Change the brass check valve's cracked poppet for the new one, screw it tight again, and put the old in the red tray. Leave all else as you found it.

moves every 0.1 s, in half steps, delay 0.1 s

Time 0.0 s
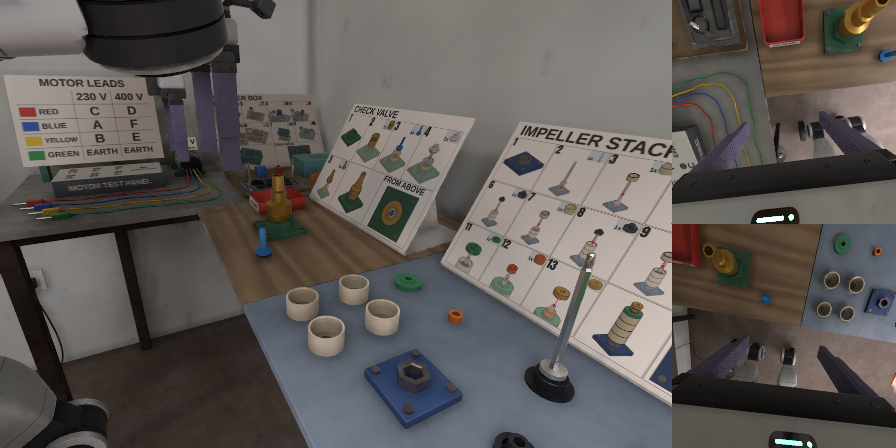C523 R456527380500600500549500413128e470487311 L407543457500600500550500413128e335457462

hold
B505500498
B518500495
B534500490
B546499487
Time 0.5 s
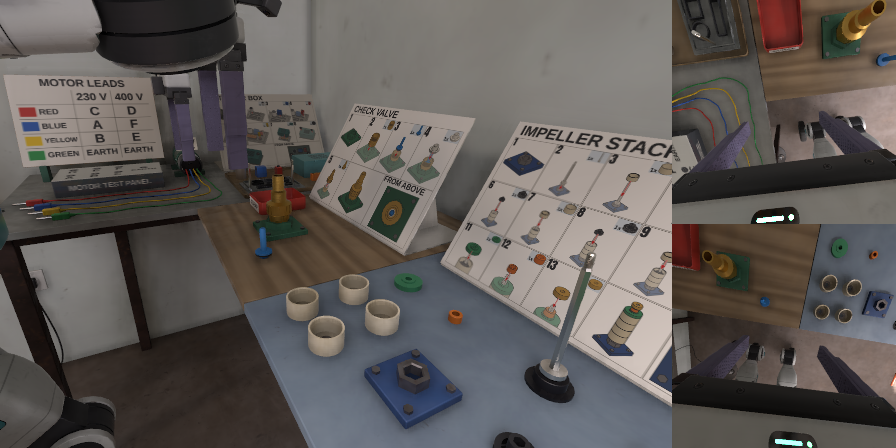C523 R460527381501600500548500412128e472486312 L413542459501600500549500413128e338457464

B548499486
B541500488
B527500492
B511500497
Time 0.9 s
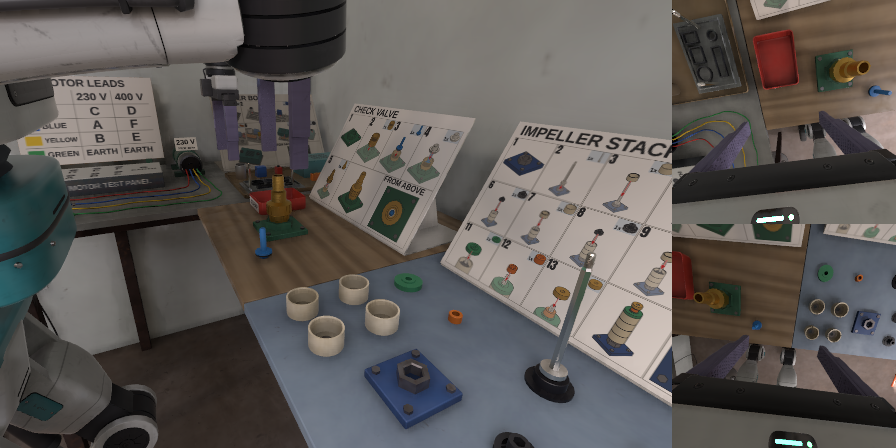C523 R480528386500600500545500411128e488487316 L435543466500600500545500411128e361457474

hold
hold
hold
hold
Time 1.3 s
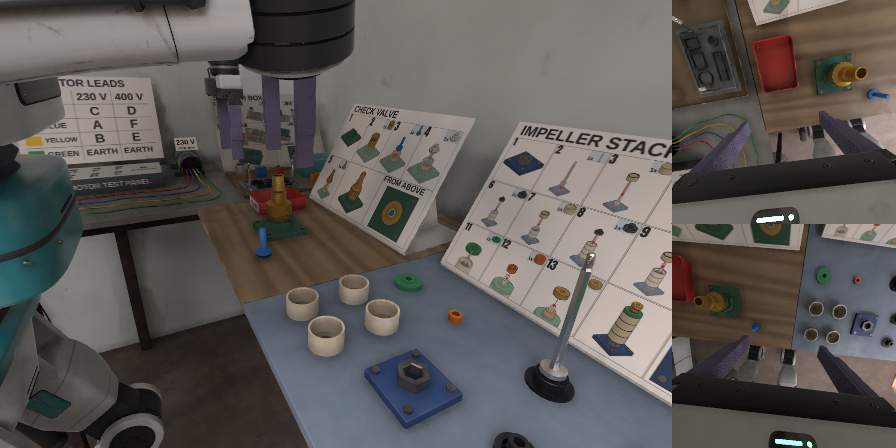C523 R480527386500600500545500411128e491487317 L436542466500600500545500411128e364457475

hold
hold
R500500490 L502484498500526500460
R501500478e504488474 L510468494500550500460
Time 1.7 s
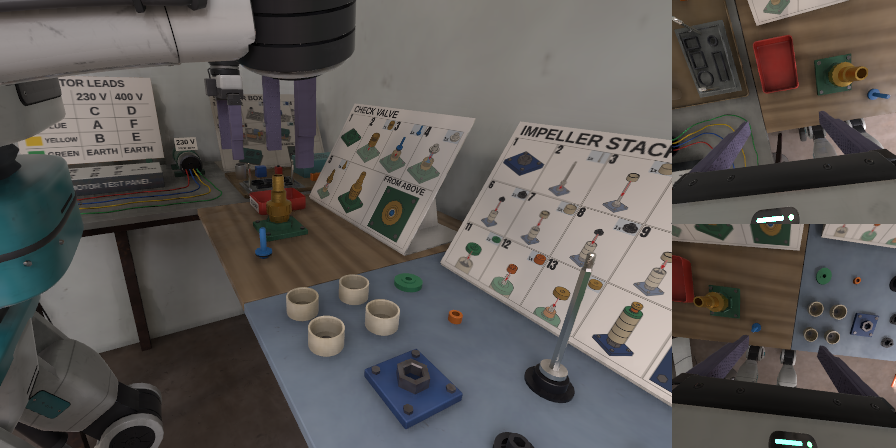C523 R481527386500600500545500411128e491487317 L436542466500600500543500410128e364457475

R501500459e505474450 L527456479500558500460
R503500441e503466431 L549452464500560500500
R505500423e499462414 L567462449500560500460
R506500409e492460400 L578474444500558500473
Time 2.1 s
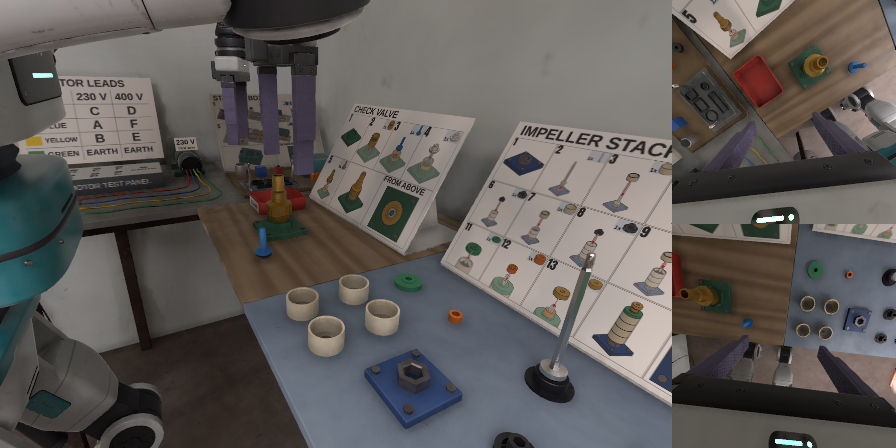C523 R481527376501600500545500411128e492482307 L444533461500600500499500400094e369454473

R503498402e488478395 L583486441500558500500e588504481
R503500402e487502403 L580494442500556500500e586516480
R503500421 L563500455500546498500e567518482
R503500441 L547502465500536498500e549536499
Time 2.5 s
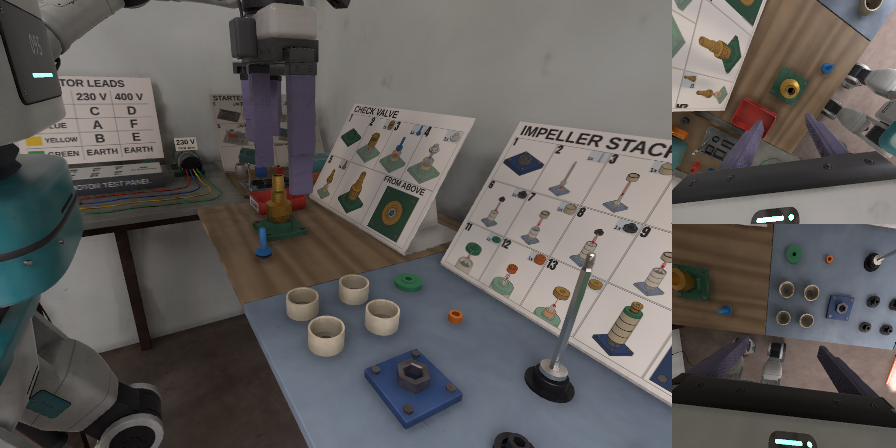C523 R482527355500600501545501411128e489477284 L461530448499600500457500410078e388454468

R500498453 L539502472500532498500e548568517
R502500453 L534504477498528498500e547588521
R504500446 L519504488498516498500e526560514
R502500443 Le507522506
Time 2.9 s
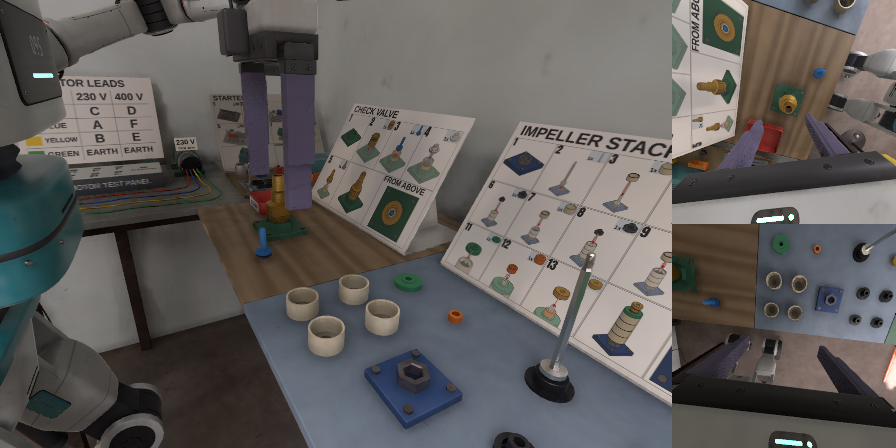C523 R483527344500600501545500411128e486480273 L469531442500600500438500422078e399467469

R500498465 L500498500
R500500490
hold
hold
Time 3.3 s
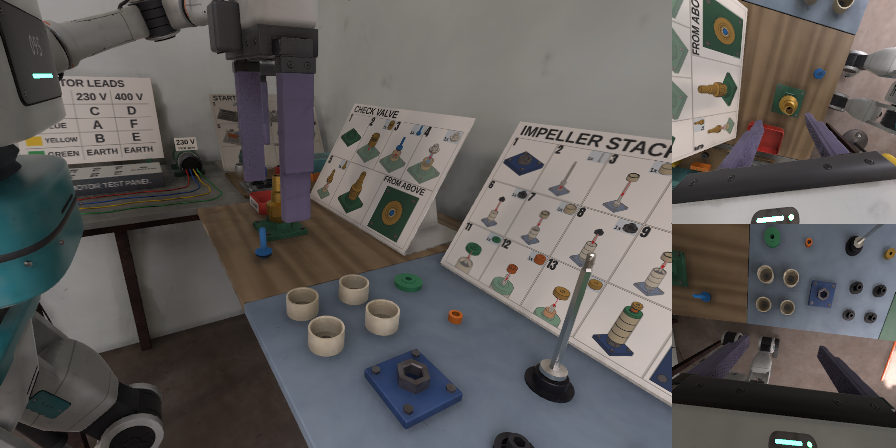C523 R483527338500600500545500411128e483481265 L470531442501600500437500422078e400470470

hold
L498500502 B499500499
R500500498 L497500503 B499500497
R499500496500502500500 L495498503500498500500 B500500495
R499500494 L495500503 B501500493
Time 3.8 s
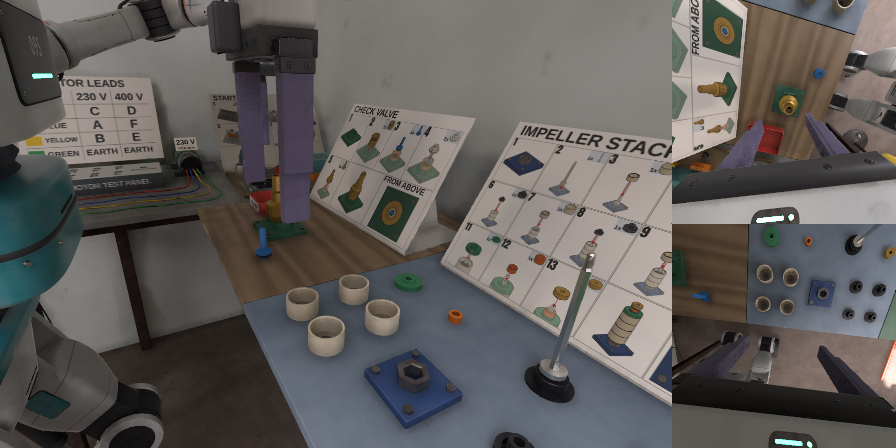C523 R483527337500600500544500410128e483481265 L469530442501600500437500422078e399470470

R499500494 L494502507500498500500 B500500491
R499500494500502500500 L492500508500496500500 B500500489
R497500493 L488498510 B500500487
R499500494500502500500 L487500513500496500500 B500500486
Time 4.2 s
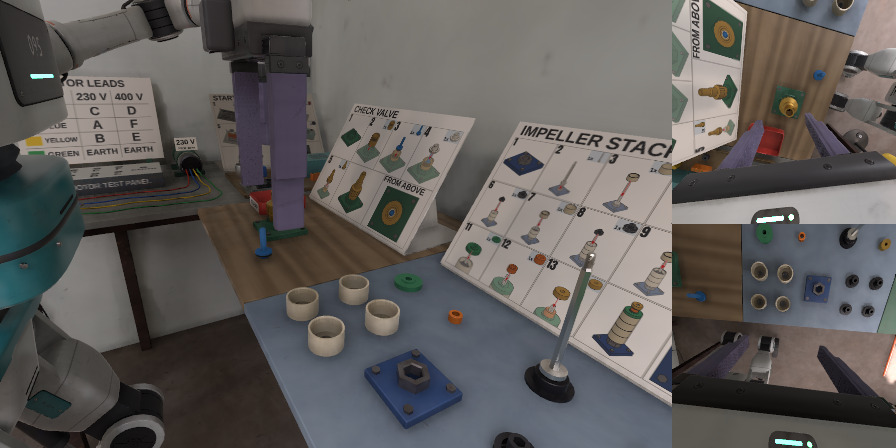C523 R482527333500600500541500409128e480482261 L471530441501600500437500423078e401470471

R499500494 L486502517500494500500 B500500484
L482500518500494500500 B500500483
R499500496500502500500 L479498520500494502500 B500500482
R499500496 L479498522500494502500 B500500480
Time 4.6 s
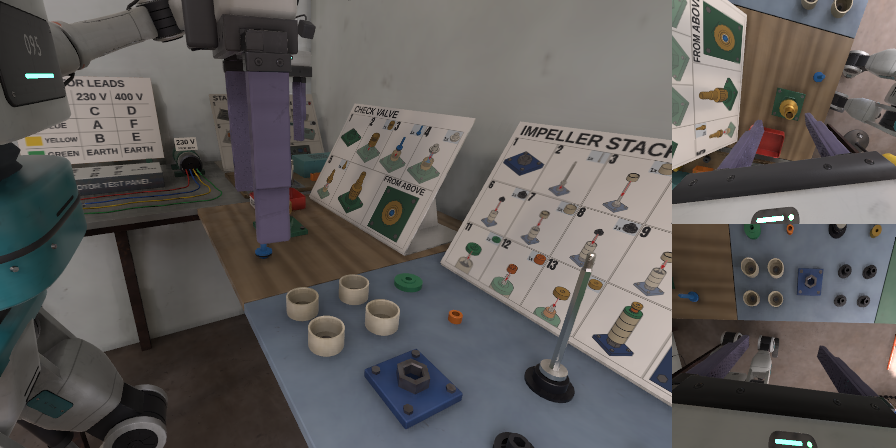C523 R481527327500600500535500406128e475482255 L472531440501600500436500423078e403470472

R499500496 L476500523500494500500 B500500479
R499500496 L474500523502492500500 B500500478
R499500496 L474500527502492500500 B500500478
L473500529500492500500e471512520 B500500477
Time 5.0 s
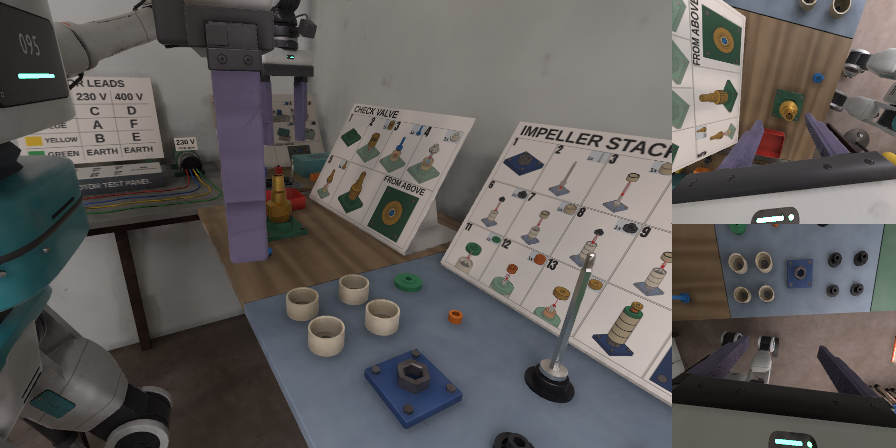C523 R479527319500600500528500404128e468482248 L472530439501600500435500424078e406470473

R500500498500502500500 L473500529500490500500 B500500477
L471502528500490502500 B500500476
R498500498 L471500530500492500500 B500500476
L471500530500492500500 B500500476
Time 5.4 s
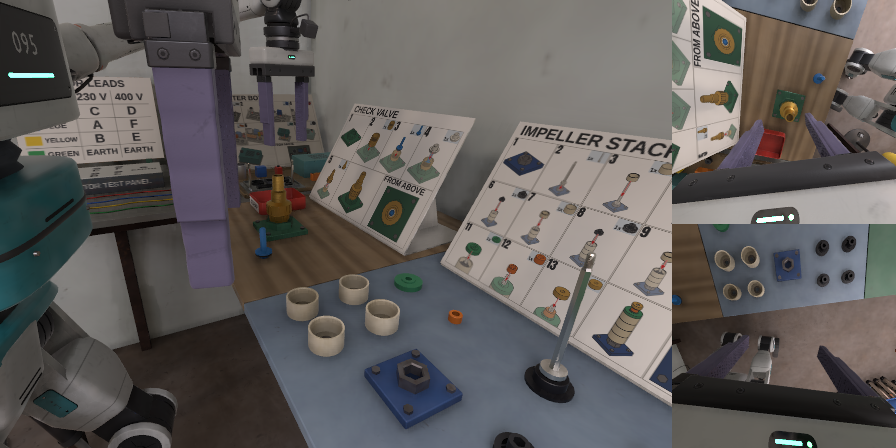C523 R477527311500600500521500402128e461482241 L473530439501600500435500424078e408472476

L469500530500490500500 B500500477
R502500502 L469500530500490502500 B500500478
L471500530500490502500 B500500478
L471500530500492500500 B500500478
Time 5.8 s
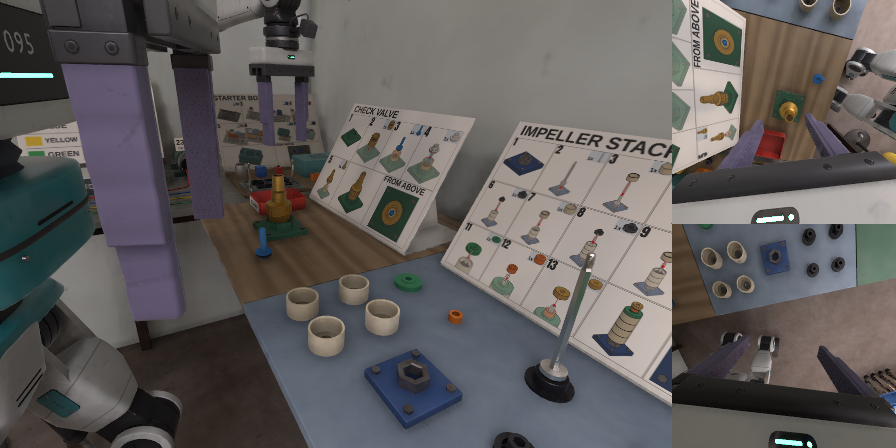C523 R474527304500600500514500401128e453482236 L473530438501600500435500424078e409473478

L471500528500492500500 B500500479
R502500502500498500500 L474500527500492500500 B500500481
R503500505 L475500527502492500500 B500500482
L475500527502492500500e475516513 B500500483
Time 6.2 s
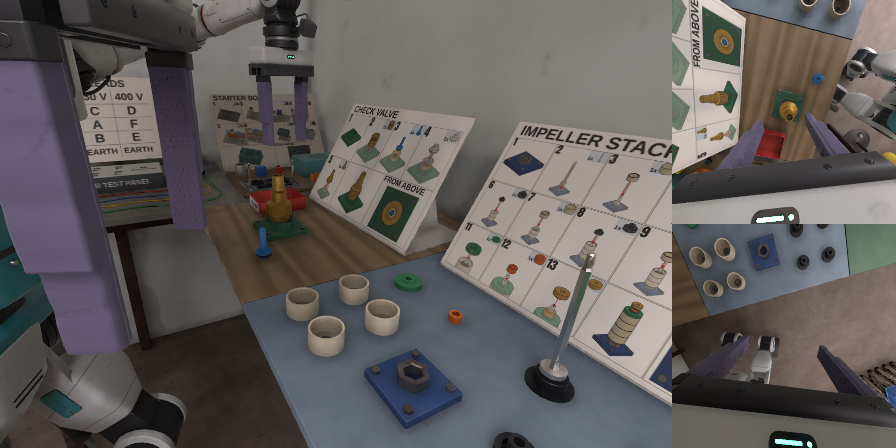C523 R471527299500600500508500400128e446482231 L472530439501600499435500424078e410476480

R502500502 L476500523500492502500 B500500485
R501500504500498500500 L479500522500494502500 B500500487
R503500505 L481500520500494500500 B500500488
R503500505 L482500516500494500500 B500500490
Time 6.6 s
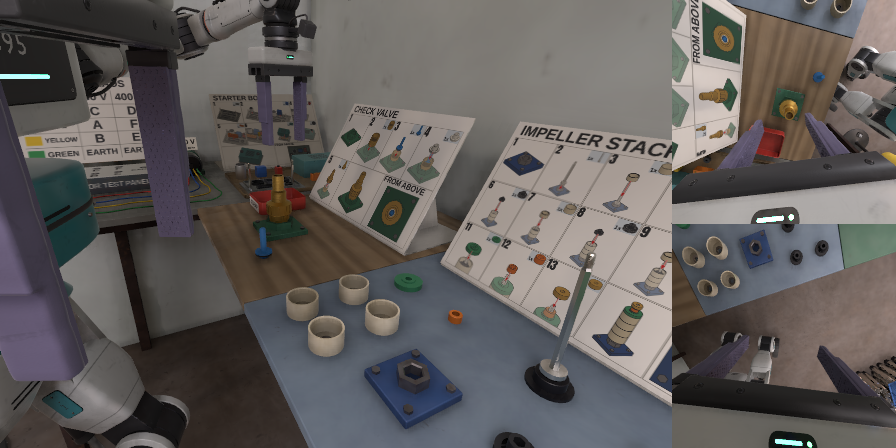C523 R469527295500600500504500400128e441482229 L472530440500600500435500424078e410479481

R503500505 L484500515 B500500492
R503500505500498500500 L487500513500496500500 B500500493
R503500505 L489500512500496500500 B500500495
R503500507500498500500 L492500508
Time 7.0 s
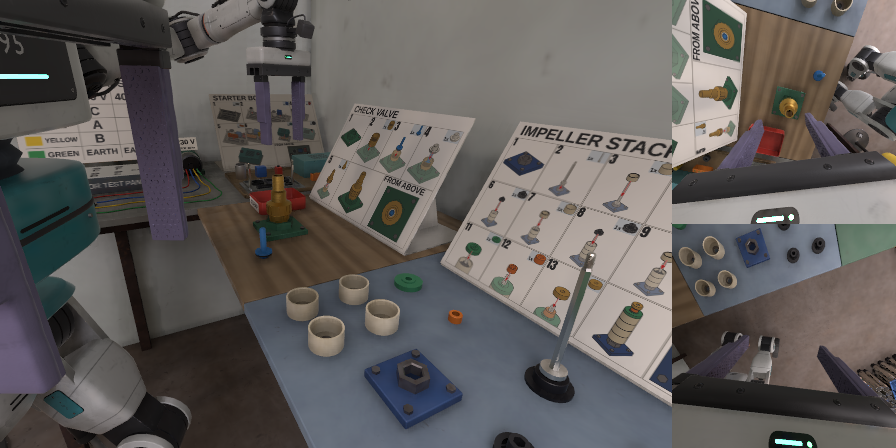C523 R468527294500600500502500400128e439482228 L471530441501600500436500423078e410480482

R503500507 L492500507500498500500
R503500505500498500500 L495500505
L497500503
R502500502 L498500502
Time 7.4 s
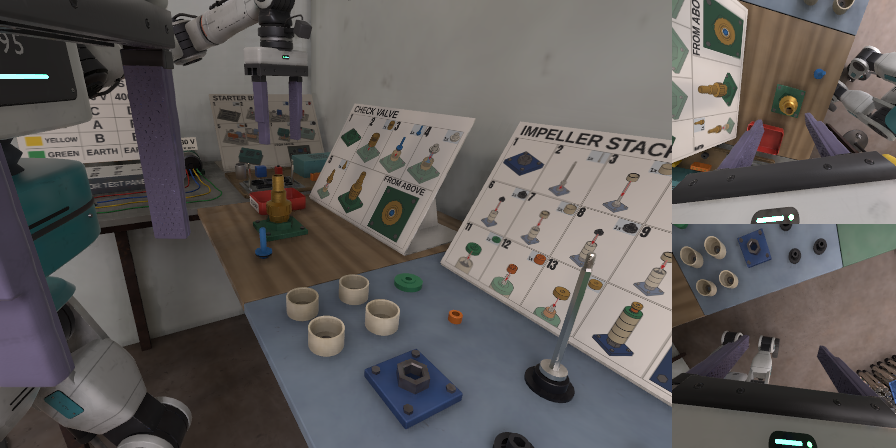C523 R468527295500600500503500400128e439482229 L469530442501600500437500422078e408481482

hold
hold
hold
L494516490500524500500e496494499
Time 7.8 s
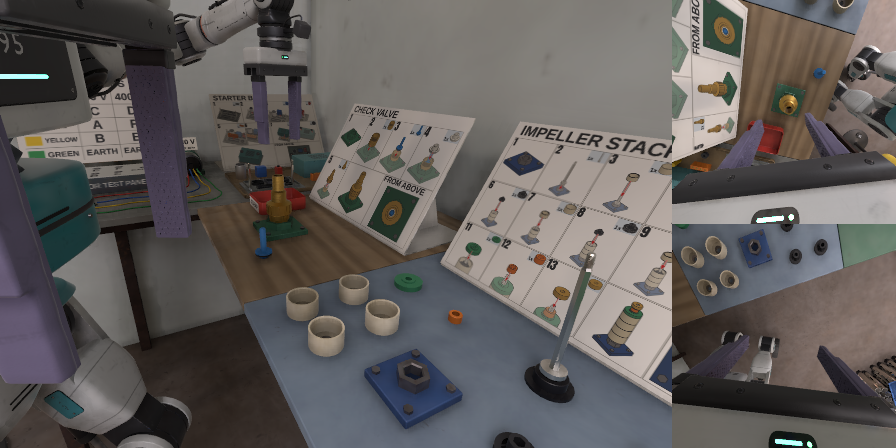C523 R469527295500600500503500400128e440482229 L469530442501600500437500422078e408482483

L490534481500548500500e490486500
L491552486500556502500e492490500
L495562493502554502500e496496501
L498550500500534500500e496502501
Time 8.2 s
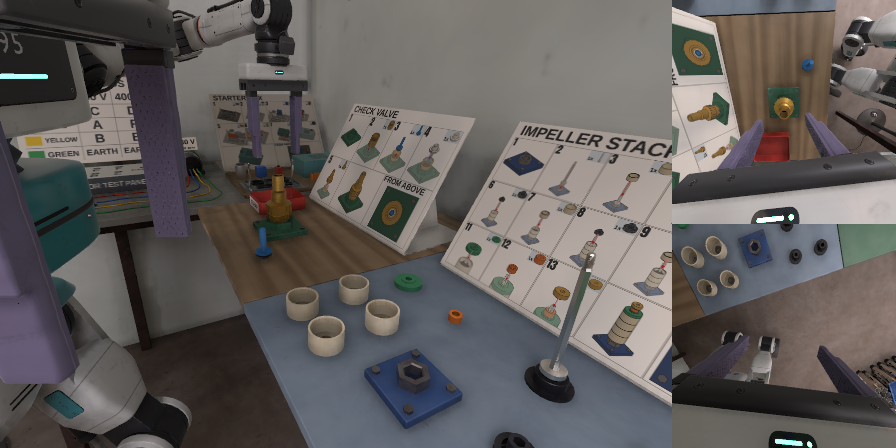C523 R469527295500600500503500400128e440482229 L467539440500600500415500447078e407480483

L500528500
hold
L500502500
hold
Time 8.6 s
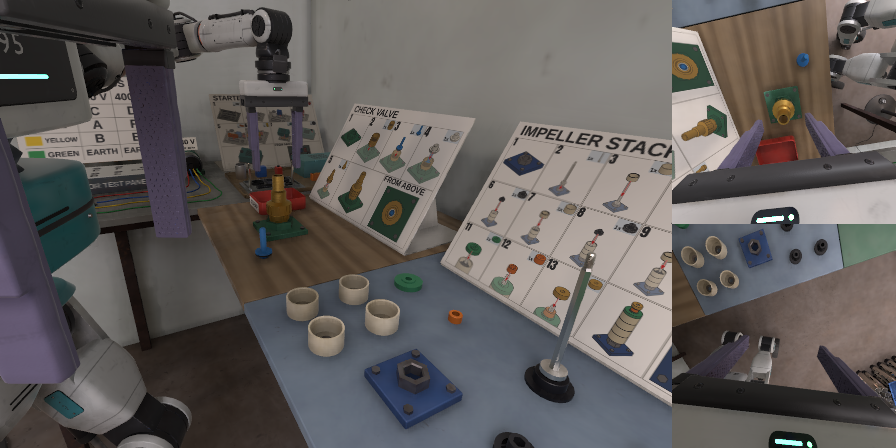C523 R469527295500600500503500400128e440482229 L467545439500600500410500456078e406480483

hold
L500514500
L502530500
L502548500e504502499
L500560498e504500499
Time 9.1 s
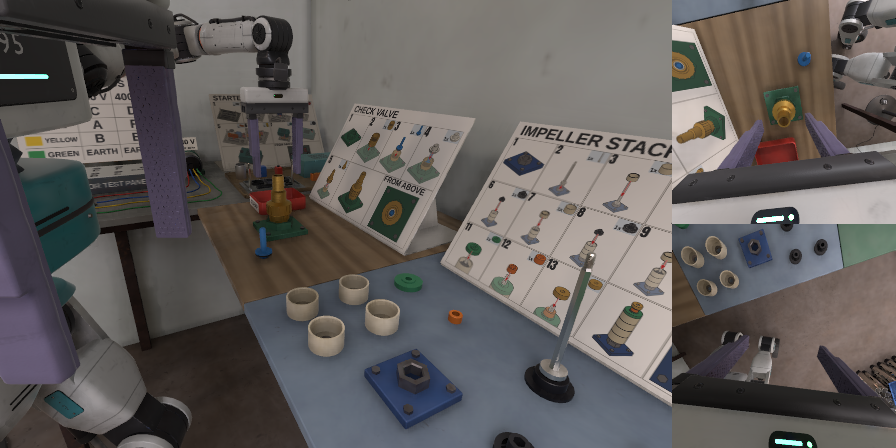C523 R469527295500600500503500400128e440482229 L468549439500600500410500456078e406481483

L500564500e507500497
L500562500e507496497
L500554500
L500544500
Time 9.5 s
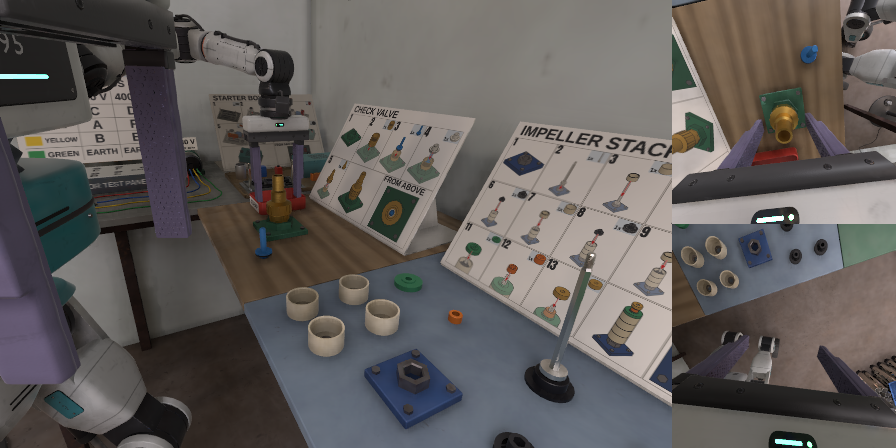C523 R469527295500600500503500400128e440482229 L468563439500600500410500456078e408480482

L500530500e509496496
L500518500e505486495
L500508500e503492497
Le500502500
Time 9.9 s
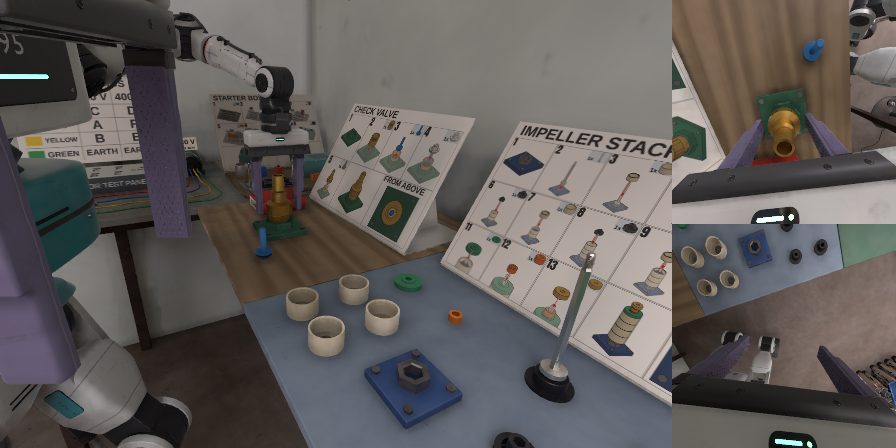C523 R469527295500600500503500400128e440482229 L468569439500600500410500456078e410479482

hold
L500500500500500500463
hold
hold
hold
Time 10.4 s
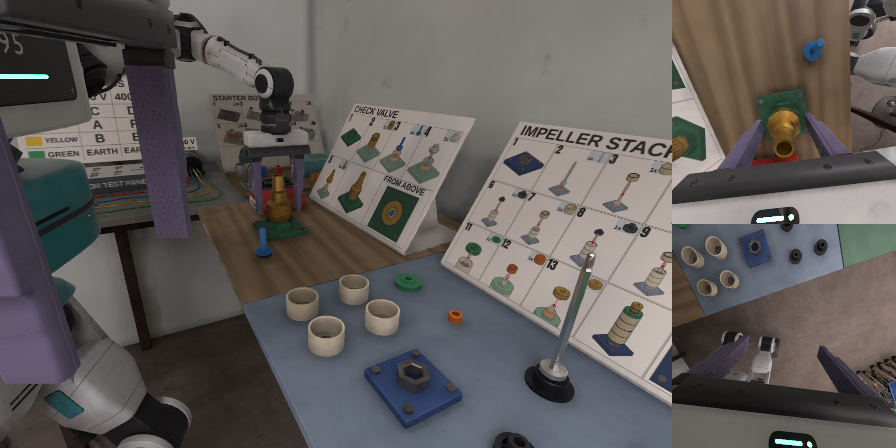C523 R469527295500600500503500400128e440482229 L468569439500600500410500456077e410479482

hold
hold
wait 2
L500500500500460500500
L500500500500420500500
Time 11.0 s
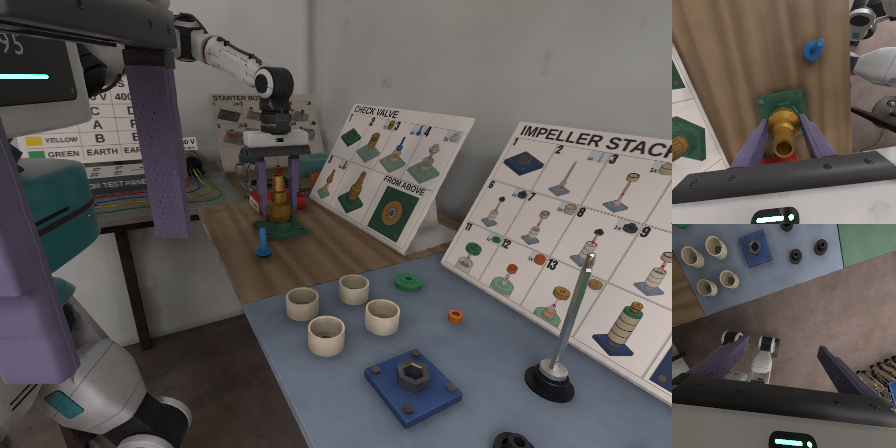C523 R469527295500600500503500400128e440482229 L468569439500600500410500456056e410479482

L500500500502400500500
L500500500502392500500e502496498
L502500500500390500500
L502500500500392500500
